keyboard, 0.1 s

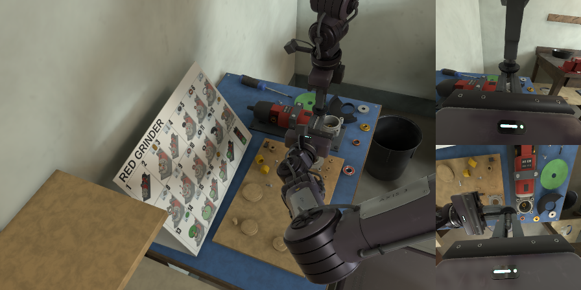R 185 703 738, 0 100 0, 43 0 90, 13. L 185 754 736, 43 0 90, 90 0 -43, 7. Base. Camera 898, -9 75 66, 99 12 0

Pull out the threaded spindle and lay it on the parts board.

R> f1 w1 z21 L> x6
